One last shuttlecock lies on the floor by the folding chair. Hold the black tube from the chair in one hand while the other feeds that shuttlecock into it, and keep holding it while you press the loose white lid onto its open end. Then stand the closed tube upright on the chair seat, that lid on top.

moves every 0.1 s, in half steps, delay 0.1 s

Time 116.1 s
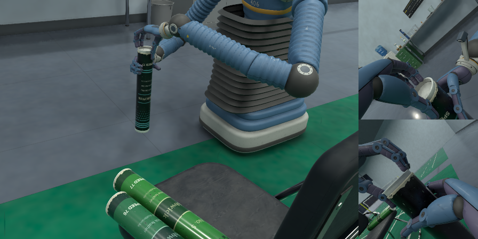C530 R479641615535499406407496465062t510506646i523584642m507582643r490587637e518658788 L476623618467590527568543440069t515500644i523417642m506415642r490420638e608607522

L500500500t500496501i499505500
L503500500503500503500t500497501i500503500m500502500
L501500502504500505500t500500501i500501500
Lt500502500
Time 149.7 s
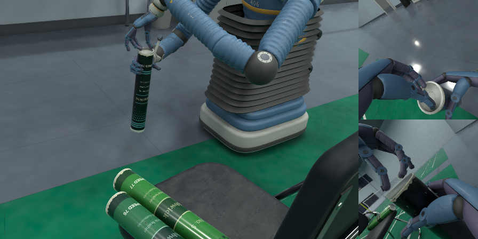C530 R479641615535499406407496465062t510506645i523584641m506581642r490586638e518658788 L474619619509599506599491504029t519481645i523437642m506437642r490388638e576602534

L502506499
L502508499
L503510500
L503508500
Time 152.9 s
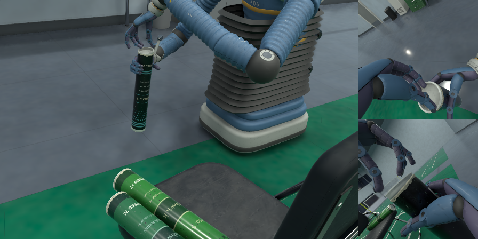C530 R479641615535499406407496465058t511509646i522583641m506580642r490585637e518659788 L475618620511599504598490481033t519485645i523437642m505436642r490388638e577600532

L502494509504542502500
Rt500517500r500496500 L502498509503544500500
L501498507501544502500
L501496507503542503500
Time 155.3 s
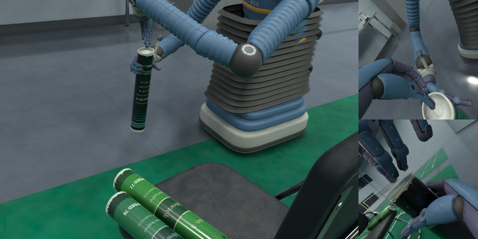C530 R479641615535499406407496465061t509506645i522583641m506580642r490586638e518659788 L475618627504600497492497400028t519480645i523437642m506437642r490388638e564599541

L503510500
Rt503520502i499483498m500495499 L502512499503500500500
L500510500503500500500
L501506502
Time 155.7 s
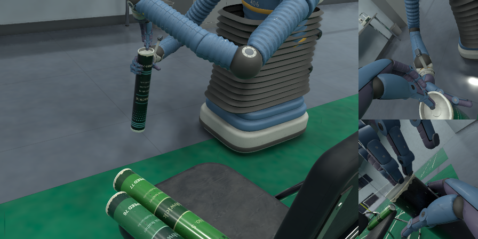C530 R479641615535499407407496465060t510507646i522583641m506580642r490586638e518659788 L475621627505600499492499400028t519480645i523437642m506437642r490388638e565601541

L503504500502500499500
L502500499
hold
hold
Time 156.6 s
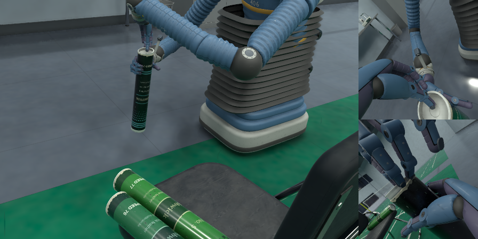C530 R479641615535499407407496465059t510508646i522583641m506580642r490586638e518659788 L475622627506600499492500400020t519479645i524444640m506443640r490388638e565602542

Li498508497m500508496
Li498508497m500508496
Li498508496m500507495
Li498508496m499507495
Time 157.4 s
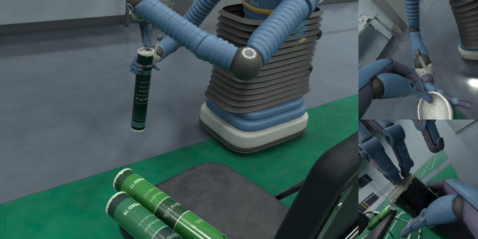C530 R479641615536499407407496464059t510508646i522583641m506580642r490586638e517658788 L475622627506600499492500400001t520469645i522454636m505453635r490388638e565602542

hold
Rt501517501
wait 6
Li500492504m500496500
hold
Li500492504m499496500
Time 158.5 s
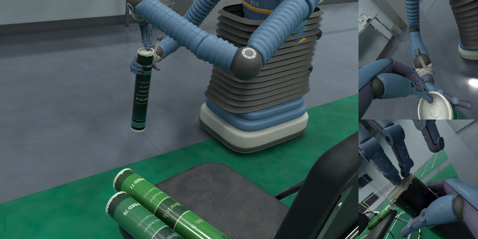C530 R479641615536499407407496464058t509509646i522583641m506580642r490586638e517658788 L475622627506600499492500400001t520468645i522453636m505452636r490388638e565602542

Li499492503m499496499
Li500494503m500495501
Li501497502m500494502
hold
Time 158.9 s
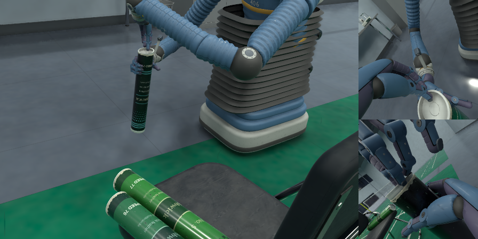C530 R479641615535499407407496465058t509508646i522583641m506580642r490586638e518659788 L475622627506600499492500400007t521466645i522441642m504446635r490388638e565602542

Li501501500
hold
hold
Lt494506499i500504500m502496505r500504500
Li500506500m502498505r500505500
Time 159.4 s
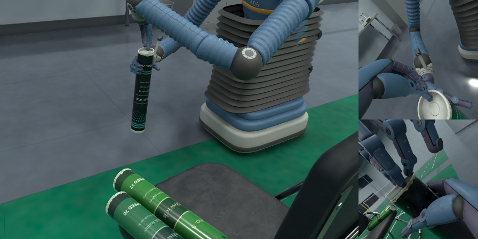C530 R479641615535499406407496465058t509508646i522583641m506580642r490586638e518659788 L475622627506600499492500400009t520466645i523442642m504442638r490388638e565602542

hold
Li500506500m500504501r500505500
Li500506500m500505500r500505500
Li500506500m500506500r500505500
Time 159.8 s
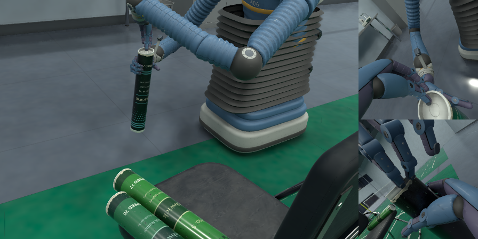C530 R479641615535499407407496465058t509508646i522583641m506580642r490586638e518659788 L475622627506600499492500400010t515470644i523449643m506441643r490395638e565602542

Li499501499m500506499r500505500
Li499500499m500506500r500505500
Lm500505500r500505500
Lm500505500r500505500
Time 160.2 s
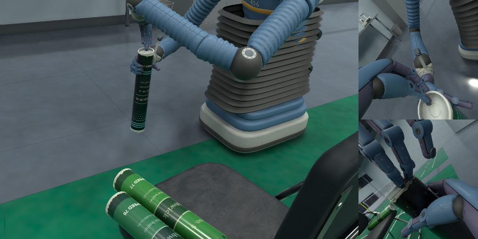C530 R479641615536499407407496465058t509508646i522583641m506580642r490586638e517658788 L475622627506600499492500400006t515470644i523450643m506449642r490402637e565602542

Lt500499500m500502500r500505500
Lt500493500i499504499m500501499r500507500
Lt501487500i499507497m500503498r500509500
Lt501483499i498509496m500504497r500510500
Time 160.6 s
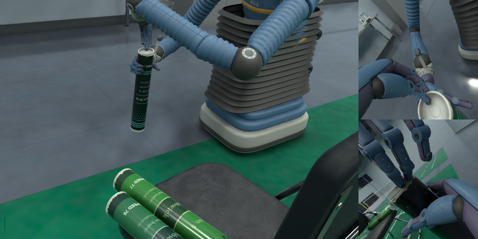C530 R479641615536499407407496465058t509508646i522583641m506580642r490586638e517658788 L475622627506600499492500400003t515468644i523451643m506451642r490409637e565602542

Lr500510500
Li498509495m499505497r500510500
Li498510496r500511500
Lr500511500
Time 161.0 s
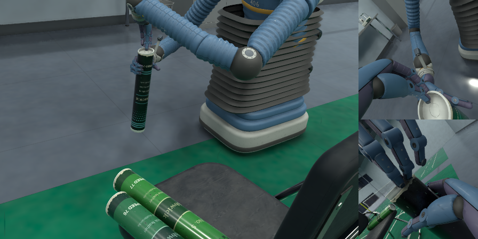C530 R479641615535499407407496465058t509508646i522583641m506580642r490586638e518658788 L475622627506600499492500400001t515467644i523451642m506451642r490423638e565602542

Li498509496m500505498r500511500
Lr500510500
Lr500510500
Lr500511500
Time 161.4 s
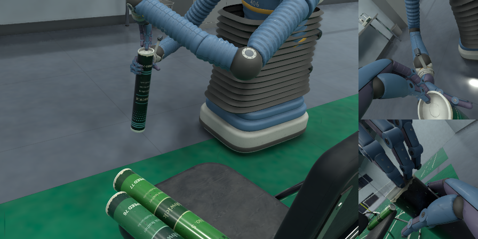C530 R479641615536499407407496465058t509508646i522583641m506580642r490586638e518658788 L475622627506600499492500400001t514467644i523451642m506451642r490437638e565602542

Lr500511500
Lr500511500
Lr500510500
hold
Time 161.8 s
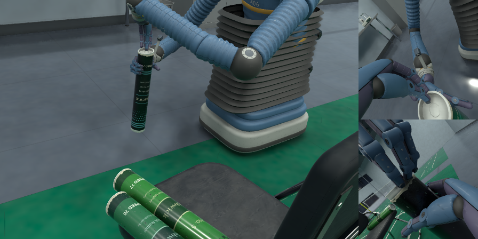C530 R479641615536499407407496465058t509508646i522583641m506580642r490586638e518658788 L475622627506600499492500400001t514467644i523451642m506451642r490451638e565602542

hold
L503494500
L503492500
L502486499
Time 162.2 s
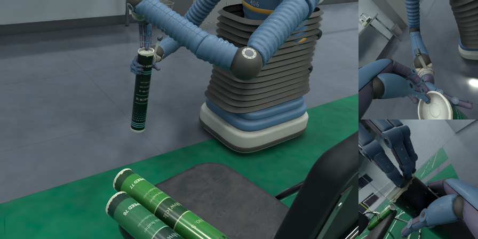C530 R479641615535499407407496465058t509508646i522583641m506580642r490586638e518658788 L475622627506600499492500400000t514467644i523451642m506451642r490456638e565602542

L502480499
L503476500
L504476499
L504480499
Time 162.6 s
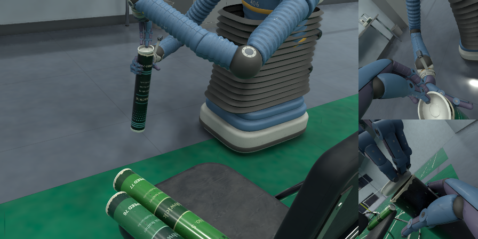C530 R479641615535499407407496465058t509508646i522583641m506580642r490586638e518658788 L475619627506600499492500400000t514467644i523452642m506451642r490456638e565601542

L503484500
hold
hold
hold
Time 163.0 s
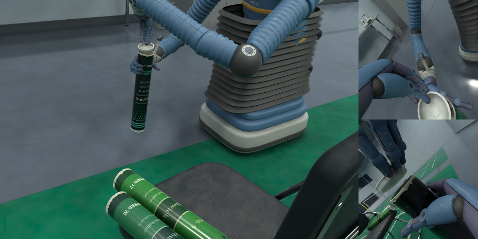C530 R479641615535499406407496465058t509508646i522583641m506580642r490586638e518659788 L476617627506600499492500400000t514467644i523452642m506451642r490456638e564600541

L497496505497498503500
Rt502516500 L490496513492498507500e487488506
L483498523488500510500
L478500527486500515500
Rm500496499 L481500524486500515500
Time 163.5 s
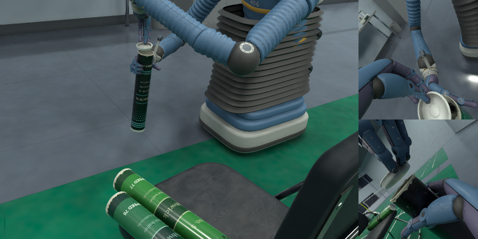C530 R479641615535499406407496465061t509506645i522583641m506580642r490586638e518658788 L473617630502600494493494400000t514467644i523452642m506451642r490456638e561597542

L487500516491498511500
L494496508
L498496501500500503500
hold
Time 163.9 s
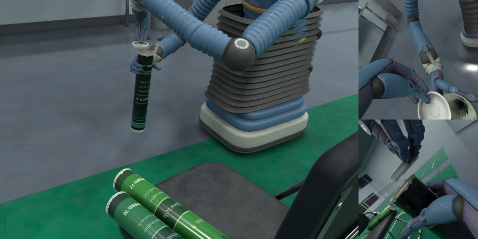C530 R479641615535499407407496465062t509505644i522583641m506580642r490586638e518658788 L469617633495599487495487401000t514467644i523452642m506451642r490456638e558596544

hold
L509498495
L515500490t503485498m500504498
L524502482
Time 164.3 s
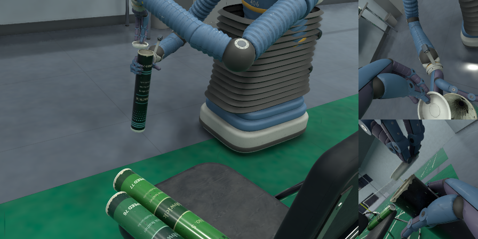C530 R479641615535499406407496465062t509505644i522583641m506580642r490586638e518658788 L470617633494599487494487401000t514467644i522452642m506451642r490456638e559596544

L530504477
L527506477
L521508485
L511508491
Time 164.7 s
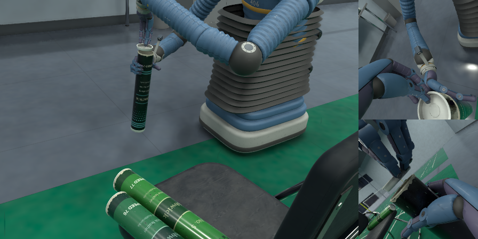C530 R479641615535499406407496465062t509505644i522583641m506580642r490586638e518658788 L475619629494599487494487401000t515467644i523452642m506451642r490456638e564597540

L503506497
hold
hold
hold
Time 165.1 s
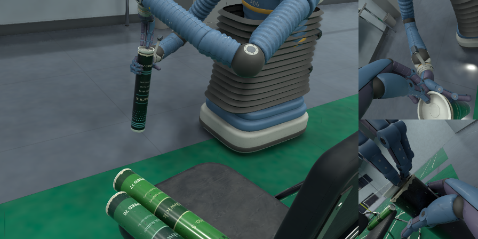C530 R479641615535499407407496465062t509505644i522583641m506580642r490586638e518658788 L476621628494599487494487401000t515467644i523452642m506451642r490456638e566599540

L502496499503500500500
L503496497507500499500
L502496496510502499500
L502496496513502500500
L502498496510500499500
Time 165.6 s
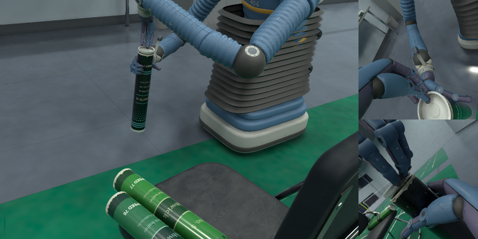C530 R479641615535499407407496465062t509505644i522583641m506580642r490586638e518658788 L476621627494599492494491401000t515467644i523452642m506451642r490456638e567600539

L500500497507500499500
hold
L502500499
L503498497
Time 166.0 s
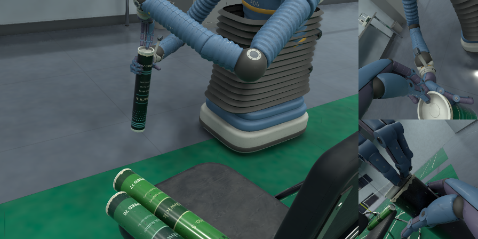C530 R479641615535499406407496465062t509505644i522583641m506580642r490586638e518658788 L476621627495600498493497400000t515467644i523452642m506451642r490456638e568602539

L503498497
hold
hold
hold
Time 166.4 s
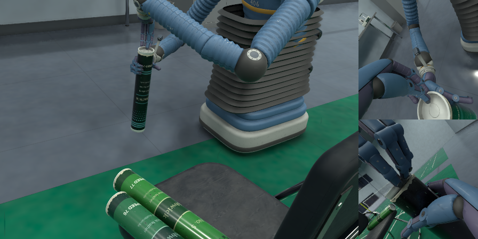C530 R479641615535499407407496465062t509505644i522583641m506580642r490586638e518658788 L476621627495600497493497400000t515466644i523452642m506450642r490456638e569602539

L502498499501500502500
Le503500497
L502498496503500500500
L502498496
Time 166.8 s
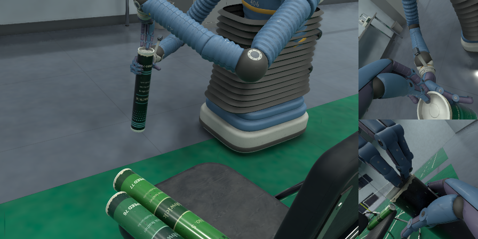C530 R479641615535499407407496465062t510505644i522583641m506580642r490586638e518658788 L476622627495600498493498400000t515466644i523451642m506450642r490456638e569602539

L502500499503500500500
L502498499503500500500
L502498499
hold
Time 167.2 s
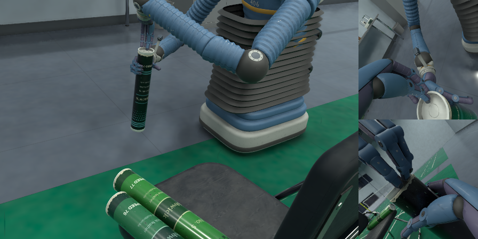C530 R479641615536499407407496465062t510505645i522584641m506580642r490586638e517658788 L476622627495600500493500400000t515466644i523451642m506450642r490456638e570603538

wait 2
Lt501486499
hold
L501496502503500500500
hold
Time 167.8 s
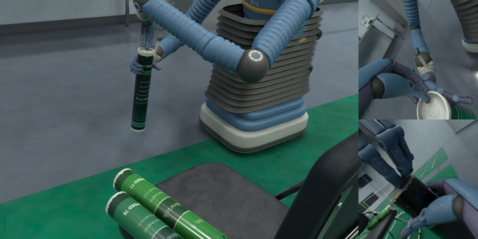C530 R479641615536499407407496465062t510505645i522584641m506580642r490586638e517658788 L476622627495600500493500400000t514466644i523451642m506450642r490456638e570603539

hold
L501496502
hold
hold
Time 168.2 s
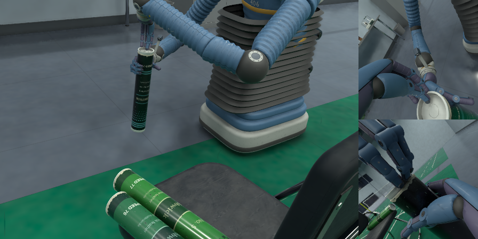C530 R479641615535499407407496465062t510505644i522583641m506580642r490586638e518658788 L476622627495600501493501400000t514466644i523451642m506450642r490456638e570603539

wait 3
Rt502521502i498483498r501496499 L501496502503500500500
hold
L503498500504502502500
L502496499505502503500
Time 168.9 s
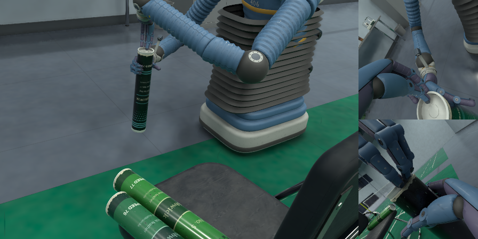C530 R479641615535499406407496465061t510506645i521584641m506580642r490586638e518658788 L476622627495600503493502400000t514466644i523451642m506450642r490456638e570604539

L503498497507500502500
L503498497507500502500
hold
L502498499504500502500
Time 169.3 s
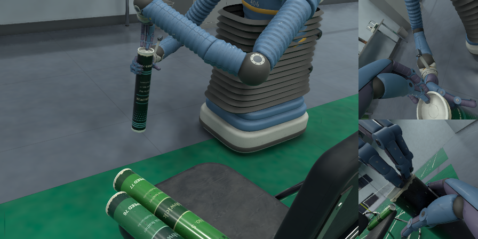C530 R479641615535499406407496465061t510506645i521584641m506580642r490586638e518658788 L476622627493600507493507400000t514466644i523451642m506450642r490456638e572606539

hold
Lt503486499i499508497
L501496502
hold
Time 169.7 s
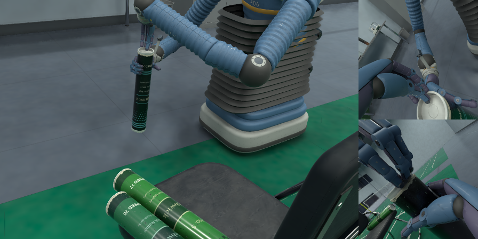C530 R479641615535499406407496465061t510506645i521584641m506580642r490586638e518658788 L476622627493599509493508401001t514466644i523451642m506450643r490456638e573607538

hold
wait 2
L502498499501500502500
L503500497503500503500
L503500497503500503500
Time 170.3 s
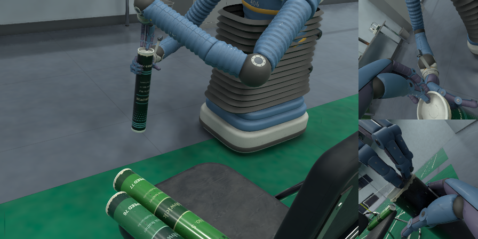C530 R479641615535499406407496465061t510506645i521584641m506580642r490586638e518659788 L476622627492599509493509401000t515466644i524451642m506450643r490456638e573607539

L503500497501500504500
hold
L503498497501500502500
L502498499
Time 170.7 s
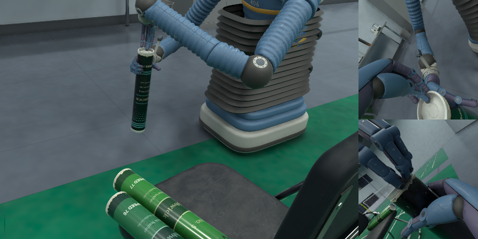C530 R479641615535499406407496465061t509506645i521584641m506580642r490586638e518659788 L476622627490599510492509401000t515466644i524451642m506450643r490456638e574608538

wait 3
Lt501493500i499505498m500503499
Lt500501500i500501500m500501500
Li500499500m500499500r500499500
hold
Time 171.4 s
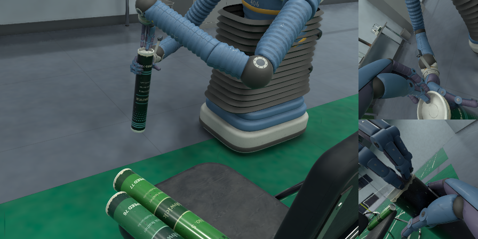C530 R479641615535499406407496465061t509506645i521584641m506580642r490586638e518659788 L476622627490599511492510401001t515467644i524451643m506449643r490456638e575608538

Lt500501500i500499499m500499499r500498500
Lt500502500i500499499m500499499r500498500
Lt500506501i500495500m500495500r500495500
Lt500512501i499491500m500493500r500490500
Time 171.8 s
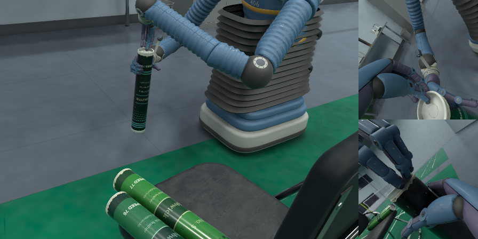C530 R479641615535499407407496465061t509506645i521584641m506580642r490586638e518659788 L476622627490599511492510401004t515467644i524449642m506447642r490454638e575608538

Lt501517500i499489500m500491500r500488499
Lt501519499i499492500m500492499r500490499
Lt501517499r500491500
Lt500513499m500498500
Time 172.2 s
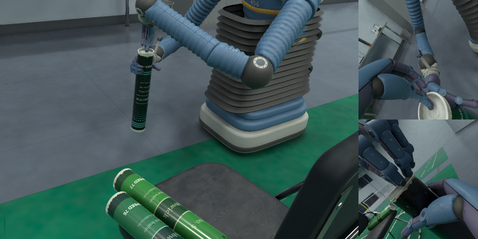C530 R479641615536499407407496465061t509506645i521584641m506580642r490586638e518658788 L476622627490599511492510401029t515481645i523437642m506437642r490440637e574608538

L502498499
Ri501483498m501495499r499496500 Lt500506499
L502496499t500503499
Lt500502499
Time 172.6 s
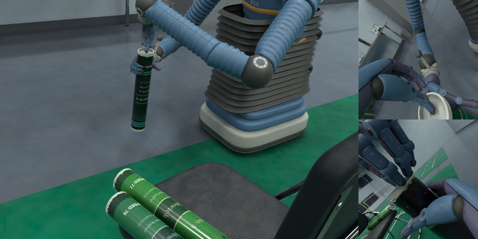C530 R479641615536499407407496464061t509507645i521584641m506580642r490586638e517658788 L476622627490599511492510401037t515488644i523436642m506436642r490436637e574608538

L502494499t500501500
L503488497t500500499
L504482499t500499500
L503476500t500497500
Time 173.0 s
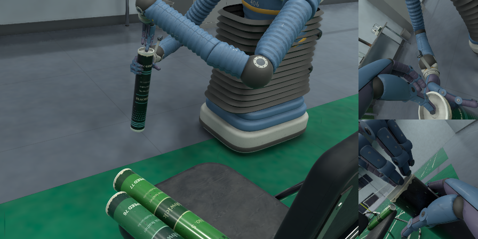C530 R479641615536499407407496465061t509507645i522584641m507580642r490586638e517658788 L476621627490599511492510401035t515486644i523436642m506436642r490436637e574607538

L503474500t500496500
L503478500
L503486500
L502492499
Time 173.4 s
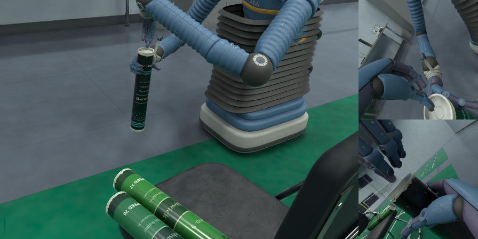C530 R479641615535499407407496465061t510507645i522584641m507580642r490586638e518658788 L476617627490599511492510401030t515482644i523436642m506436642r490436637e574606537

hold
hold
hold
L503498497497500500500t499496500i500504500m500504500r500503500
L503498495496498498500t499495500i500505500m500505500r500505500
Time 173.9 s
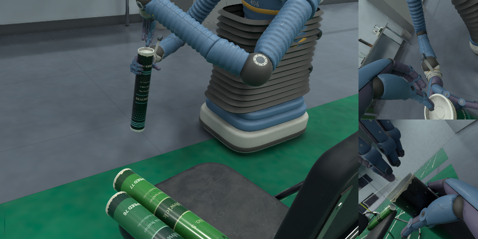C530 R479641615535499406407496465061t510507645i522584641m507580642r490586638e518658788 L476616627490599510492510401030t515481644i523437642m506436642r490436637e573606537

L504498489494496500500t500495500i500505500m500505500
L505500485492494499500t500495500i500505500m500505500r500505500
L506500482489492499500t500495500i500505500m500505500r500505500
L506500482487492498500t500495500i500505500m500505500r500505500
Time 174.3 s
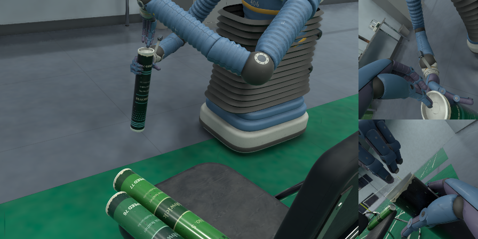C530 R479641615535499407407496465061t510507645i522584641m507580642r490586638e518658788 L477617624491599505496504400016t515475644i523444642m506443642r490442637e574604536

L504500483487494498500t500496500i500505500m500505500r500505500
L504502483490494498500t500496500i500505500m500505500r500505500e501486492
L504506489494496500500t500496500i500505500m500505500r500505500
L503510495496498501500t500497499i500505500m500505500r500505500
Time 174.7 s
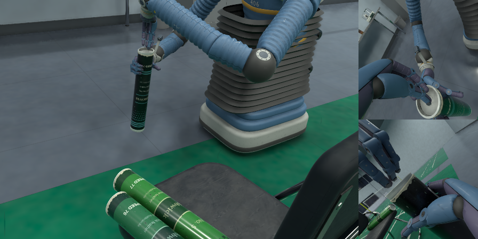C530 R479641615535499407407496465061t510507645i522584641m507580642r490586638e518659788 L478618620493600496501496400004t515469644i523450642m506449642r490449637e574600534

L500510497497498500500t500497499i500504500m500505500r500504500
L502510499t500497499
L500510500t500495500
L500510500i500503499m500501499
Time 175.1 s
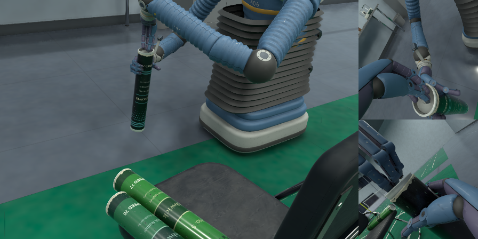C530 R479641615535499407407496465061t510507645i522584641m507580642r490586638e518659788 L478621619493600495502495400000t515466644i523454643m506455643r490454637e575601534

L500508500t500496500m500502499
L501506502
L500504500t501490499i498505497m500503498
L499504498t501484498i497508496m499504497
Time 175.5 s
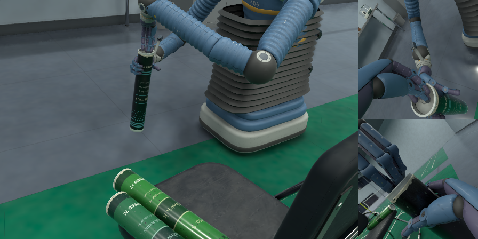C530 R479641615535499406407496465061t509507645i522584641m507580642r490586638e518659788 L478623619493600495502495400000t515465644i523455642m506455642r490454637e575602534

L499506498t501483498m499505498
L497506500
Rt505520502m499495499r501496499 L497504500
L496504498t502484498
